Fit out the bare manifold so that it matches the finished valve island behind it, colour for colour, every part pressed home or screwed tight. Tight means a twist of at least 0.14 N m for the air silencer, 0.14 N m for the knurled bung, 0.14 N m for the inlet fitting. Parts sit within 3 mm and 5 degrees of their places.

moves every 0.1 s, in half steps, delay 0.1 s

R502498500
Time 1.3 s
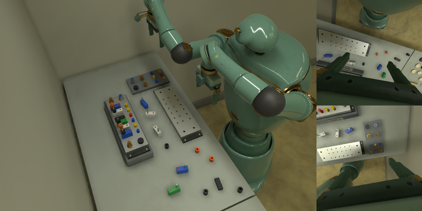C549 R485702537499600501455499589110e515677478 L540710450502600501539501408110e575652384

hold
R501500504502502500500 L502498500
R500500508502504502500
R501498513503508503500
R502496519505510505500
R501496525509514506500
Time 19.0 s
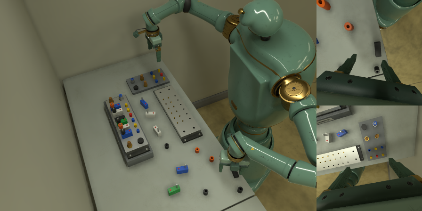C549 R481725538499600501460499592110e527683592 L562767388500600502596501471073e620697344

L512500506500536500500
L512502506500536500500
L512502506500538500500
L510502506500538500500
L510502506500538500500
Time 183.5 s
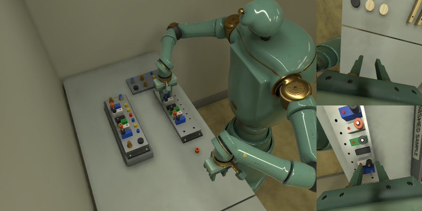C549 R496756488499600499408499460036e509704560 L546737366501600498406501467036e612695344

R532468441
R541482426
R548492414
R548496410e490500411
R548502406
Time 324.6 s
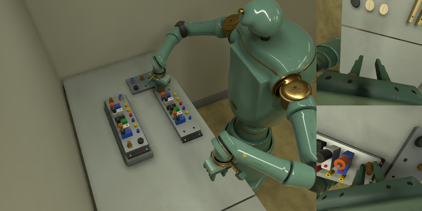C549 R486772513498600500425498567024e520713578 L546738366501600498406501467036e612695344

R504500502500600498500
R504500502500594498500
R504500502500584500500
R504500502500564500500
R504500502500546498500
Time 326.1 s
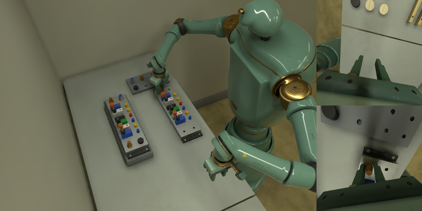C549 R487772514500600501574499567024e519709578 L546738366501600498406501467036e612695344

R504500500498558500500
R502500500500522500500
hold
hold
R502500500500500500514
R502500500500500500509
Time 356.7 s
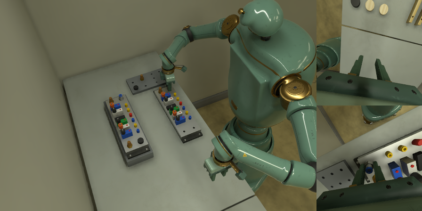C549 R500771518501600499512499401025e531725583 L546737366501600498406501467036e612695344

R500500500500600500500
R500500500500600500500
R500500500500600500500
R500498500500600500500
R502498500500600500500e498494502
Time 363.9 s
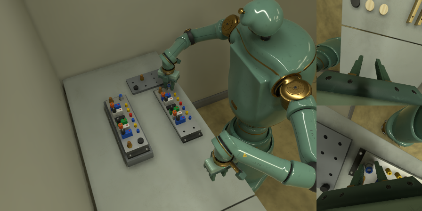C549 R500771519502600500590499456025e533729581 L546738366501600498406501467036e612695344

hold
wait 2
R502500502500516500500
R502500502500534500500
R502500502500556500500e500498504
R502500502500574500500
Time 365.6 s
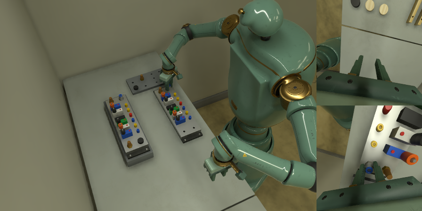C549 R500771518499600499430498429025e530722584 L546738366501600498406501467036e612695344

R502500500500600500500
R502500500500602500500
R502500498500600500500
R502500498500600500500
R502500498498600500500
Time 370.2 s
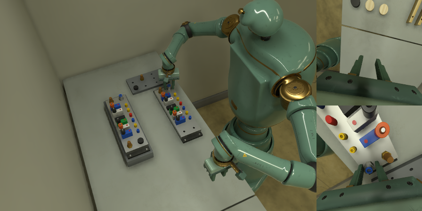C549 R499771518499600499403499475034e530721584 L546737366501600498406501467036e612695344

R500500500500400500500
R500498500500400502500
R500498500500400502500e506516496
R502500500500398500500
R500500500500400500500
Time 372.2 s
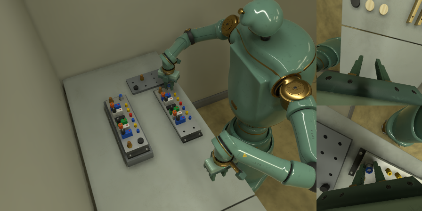C549 R501771519501600500590499456025e533730581 L546738366501600498406501467036e612695344

hold
hold
R502500502500516500500
R502500500500536500500
R502500500500556500500
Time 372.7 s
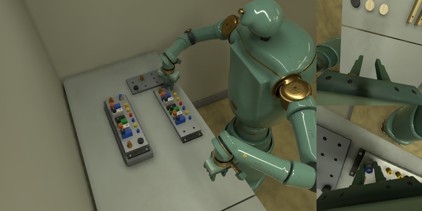C549 R501771519501600499584499446025e533729582 L546738366501600498406501467036e612695344

R502502500500572500500
R502502500500586500500
R502502500500596500500e498490504
R502502502500600500500
R502502502500602500500
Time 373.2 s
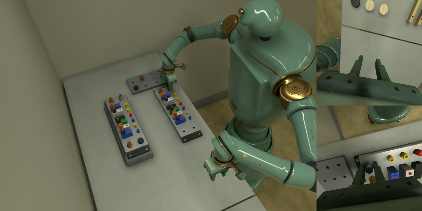C549 R501771518500600499522499402025e532726583 L546737366501600498406501467036e612695344

R502502502500600500500
R502502500500600498500
R502500500500600498500e496494502
R502500500500600500500
R502500500500600500500
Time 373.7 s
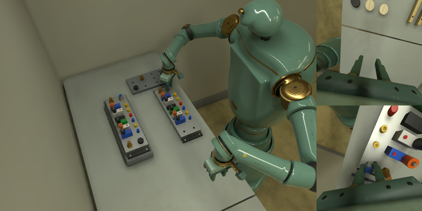C549 R500771518499600499437499423025e530723584 L546738366501600498406501467036e612695344

R502500500500600500500
R502500500500600500500
R502500500498600500500
R502500500498600500500e500496502
R502500500500600500500
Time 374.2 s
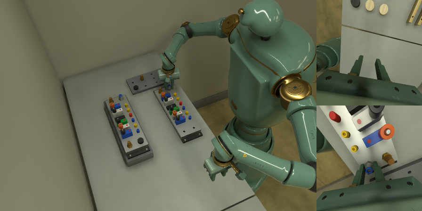C549 R499771518498600499400499503025e529719585 L546738366501600498406501467036e612695344

R502500500500600500500
R502500500498602500500
R502500500500602500500
R502500500500600500500
R502500500500600500500
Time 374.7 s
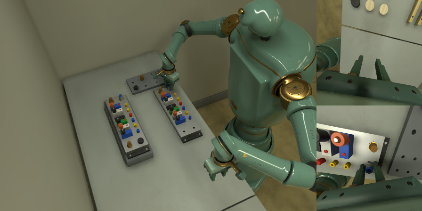C549 R499771518498600501441498581025e528717585 L546738366501600498406501467036e612695344

R502500500500600500500
R502502500498600500500e500498502
R502502500498600500500
R502502500500600500500
R502502500500598500500
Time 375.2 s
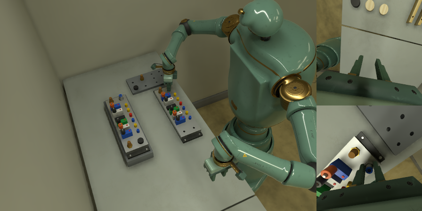C549 R499771519499600502527499596025e527715585 L546738366501600498406501467036e612695344

R502500500498592500500
R502500500498582500500
R502500500500566500500
R502500500500548500500
R502500500500524500500
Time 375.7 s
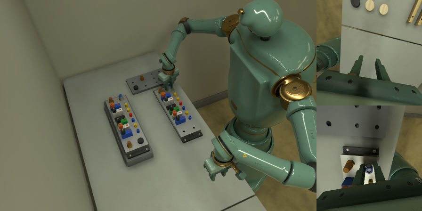C549 R500771519501600501581499559025e526713586 L546738366501600498406501467036e612695344

R502500500500508500500
hold
hold
R502500500500500500515
R502500502500500500509
hold
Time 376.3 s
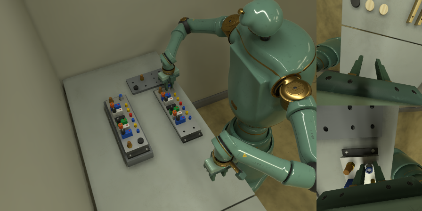C549 R500772519501600501583499555038e526713586 L546738366501600498406501467036e612695344

hold
hold
hold
R502500500500484500500
R502500500500464500500
R500498500500444500500
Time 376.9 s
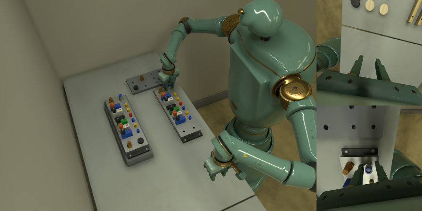C549 R500772520501600502576499565034e527713586 L546738366501600498406501467036e612695344

R500498500500428500500
R500498500500414500500e506512498
R500498500500404500500
R500500500500400500500
R502500500500400500500
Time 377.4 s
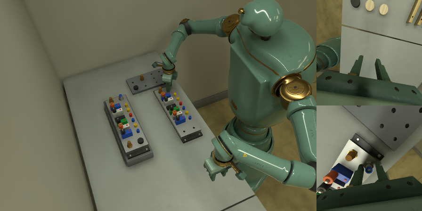C549 R499771519499600501508499600034e528715586 L546737366501600498406501467036e612695344

R500498500500400500500
R500498500500400500500
R500500498500400500500
R502500498500400500500
R502500500500400500500e506514498
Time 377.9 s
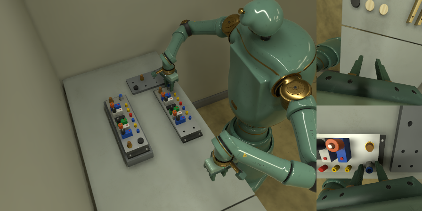C549 R499771518499600500426499568034e528717585 L546738366501600498406501467036e612695344

R500498502500400500500
R500500502500400500500
R500500502500400502500
R500502500500400502500
R500500500500400502500e504514496
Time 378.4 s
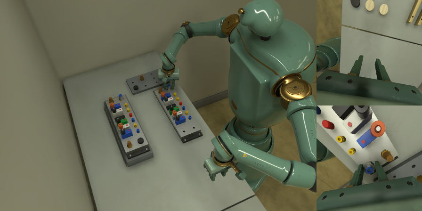C549 R499772518499600499401498484034e529720585 L546738366501600498406501467036e612695344

R500500500502400500500
R500498500502400500500
R500498500500400500500
R502498500500400500500e508514496
R502500500500400500500
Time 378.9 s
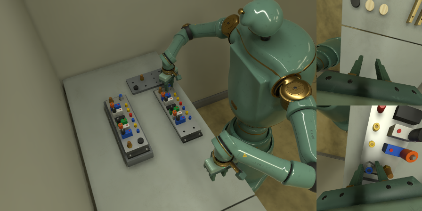C549 R500771518500600499444499417034e530722584 L546737366501600498406501467036e612695344

R502500500500400500500
R502500500500400500500
R500498500500400500500
R502500500500400500500e508518494
R500500500500402500500
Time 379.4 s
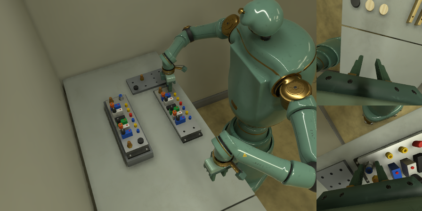C549 R501771518501600499540499408034e532726583 L546738366501600498406501467036e612695344

R500500500500408502500
R500500502500418502500
R502500502500436500500
R502498500500454500500
R500498500500476500500
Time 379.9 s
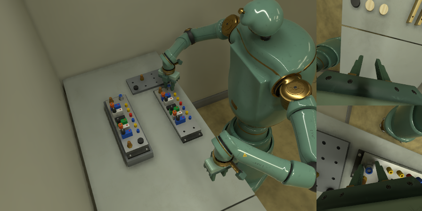C549 R501772519501600500588499452034e533729582 L546737366501600498406501467036e612695344

R500498500500490500500
hold
hold
R500500500500502500466
hold
hold
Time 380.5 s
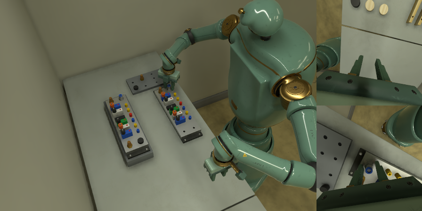C549 R501772519501600500590499456025e533729582 L546738366501600498406501467036e612695344

hold
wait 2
R500500500500516500500e500504498
R500500500500534500500
R500500500500556500500
R500500500500574500500
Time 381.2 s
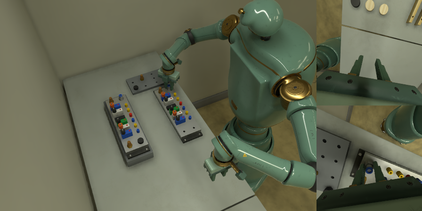C549 R501772519501600500581499442025e533728582 L546738366501600498406501467036e612695344

R500500500500586500500
R500500500500594500500e498492504
R500500500500600500500
R500500500500602500500
R500500500500600500500
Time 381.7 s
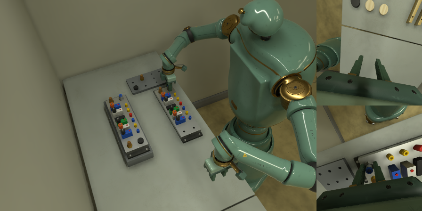C549 R501772518501600499512499401025e531725583 L546737366501600498406501467036e612695344

R500500500500600500500
R500500500500600500500e498494504
R500500500500600500500
R500500500500600500500
R500500500500600500500
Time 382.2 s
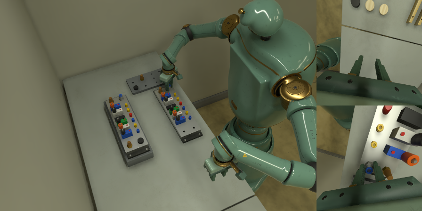C549 R500772518500600499436499423025e530723584 L546738366501600498406501467036e612695344

R500500502500600500500
R502500502500602500500
R502500502500600500500
R502500502500600500500e500496502
R502500502500600500500
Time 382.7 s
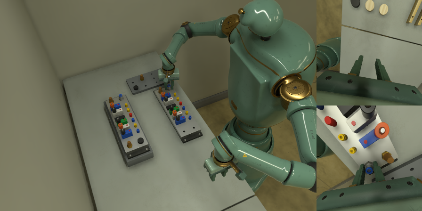C549 R499772518499600499401499512025e529719585 L546738366501600498406501467036e612695344

R502500500500600500500
R502500500500600500500
R502500500500600500500
R502500502500600500500
R502500502500600500500
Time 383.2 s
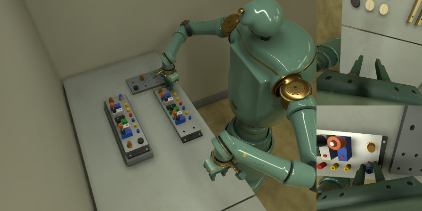C549 R499772518499600501449499586025e528716585 L546738366501600498406501467036e612695344

R502502502500600500500
R502502502500600500500
R502502502500600500500e498500500
R502502500500598500500
R502502500500592500500
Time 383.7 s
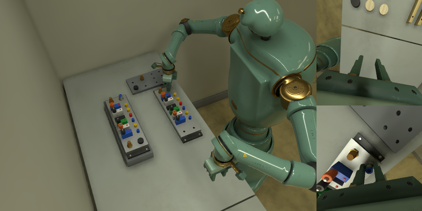C549 R499772519500600501536499593025e527715586 L546738366501600498406501467036e612695344

R502502500500582500500
R502502500500566500500
R502502500500546500500
R502502500500524500500
hold
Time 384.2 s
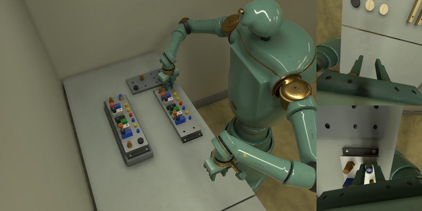C549 R500772519500600501582499557025e527713586 L546738366501600498406501467036e612695344

hold
R500502500500500500514
R502502500500500500509
hold
hold
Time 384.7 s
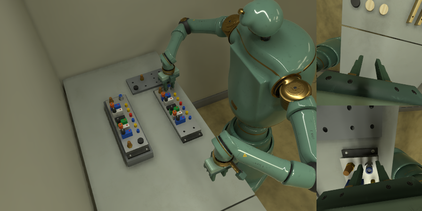C549 R500772519501600501584499555034e527714586 L546738366501600498406501467036e612695344

hold
hold
R500498500500484500500
R500498500500464500500
R500498500500444500500
R500500500500428500500
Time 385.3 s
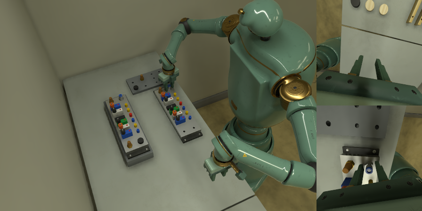C549 R500772519500600501569499573034e527714586 L546737366501600498406501467036e612695344

R502500500500414500500
R502500500500404500500
R502498500500400500500e506512498
R500500500500400500500
R502500500500400500500
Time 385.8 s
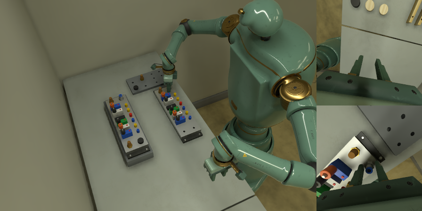C549 R499772519499600501491499600034e528716585 L546737366501600498406501467036e612695344

R500500500500400500500
R500498500500400500500
R500500500500400500500
R502500500500400502500
R502500500500400502500e506514496
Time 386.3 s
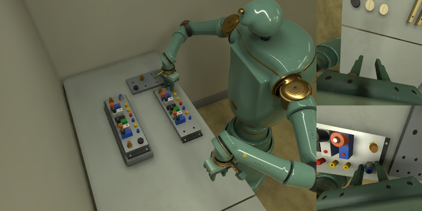C549 R499772518499600500421499561034e528717585 L546738366501600498406501467036e612695344

R500498502502400500500
R500498502502400500500
R500500500500400500500
R500500500500400500500
R500500500500400500500
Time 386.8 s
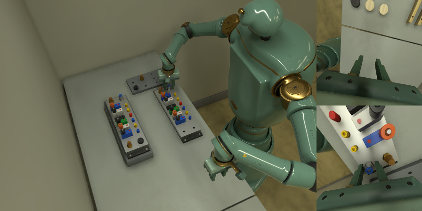C549 R500772518499600499406499467034e529720584 L546738366501600498406501467036e612695344

R502500500500400502500e506516496
R502500500500400502500
R502500502500400500500
R500498502500400500500
R500498500500402500500
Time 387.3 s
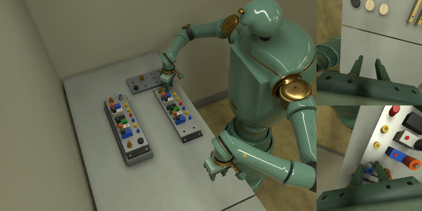C549 R500772518500600498468499405034e531723584 L546737366501600498406501467036e612695344

R500500500500400500500e506516494
R502500500500400500500
R502500500500400500500
R500498500500400502500
R500500500500408502500e508516492
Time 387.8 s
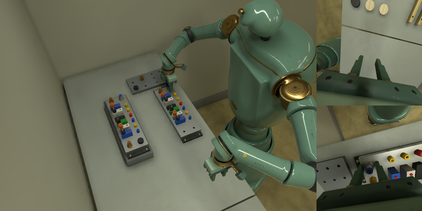C549 R501772518501600499547499412034e532726583 L546737366501600498406501467036e612695344

R500500500500418500500
R502500500500436500500
R500500500500454500500
R500500500500476500500
hold
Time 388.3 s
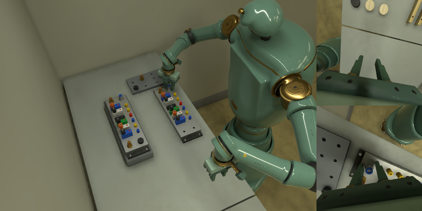C549 R501772519501600500589499455034e533729582 L546738366501600498406501467036e612695344

R502498500500498500500
hold
R500500500500500500466
R500500500
hold
R502498500
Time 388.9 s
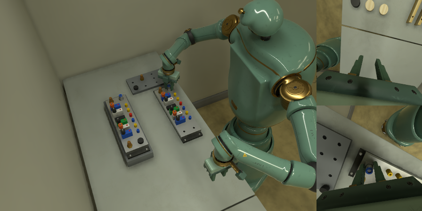C549 R501772519501600500589499455025e533729582 L546738366501600498406501467036e612695344

hold
hold
R502498500500516500500
R502498500500532500500
R502498500500552500500
R502498500500566500500e496494502
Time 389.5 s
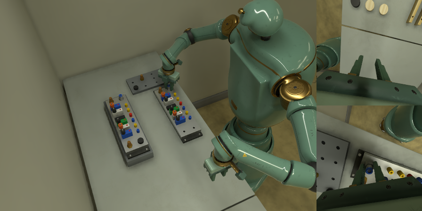C549 R501772519501600500582499442025e533728582 L546738366501600498406501467036e612695344

R502498500500580500500
R502498500500588500500
R502498500500590500500
R502498500500590500500
R502498500500592500500e498492504
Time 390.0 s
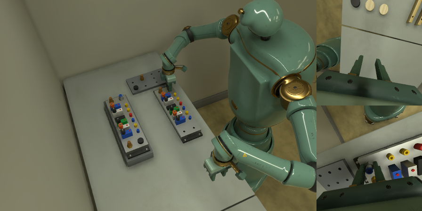C549 R501772518501600499512499401025e531725583 L546737366501600498406501467036e612695344

R502498500500592500500
R500498500500592500500
R500498500500592500500
R500498500500594500500
R500498500500594500500
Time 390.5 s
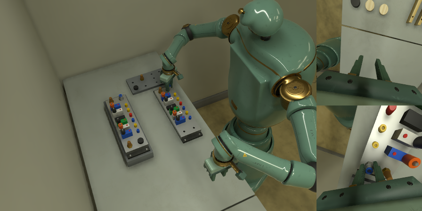C549 R500772518499600499434499425025e530722584 L546738366501600498406501467036e612695344

R502498500500592500500e498496502
R502498500500592500500
R500498500500592500500
R500498500500590500500
R500498500500584500500
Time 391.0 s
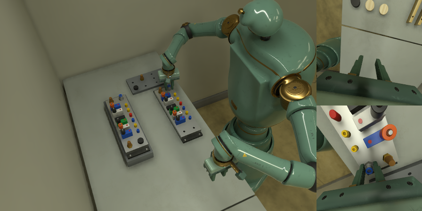C549 R499772518499600500400499498025e529720584 L546737366501600498406501467036e612695344

R500498500500576500500
R502498500500560500500
R502496500500542500500
R502496500500524500500
hold
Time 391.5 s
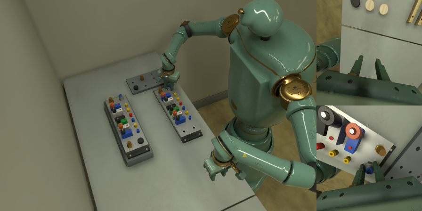C549 R499772518499600500410499544025e528718585 L546738366501600498406501467036e612695344

hold
R502498500500508500500
R502498500500518500500
hold
hold
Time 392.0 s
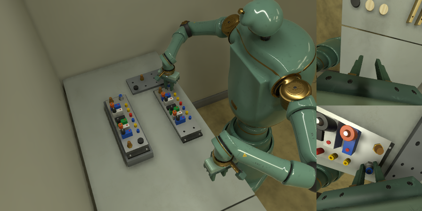C549 R499772518499600500415499552025e528718585 L546737366501600498406501467036e612695344

hold
R502498500500510500500
R502498500500518500500
R502498500500514500500
hold
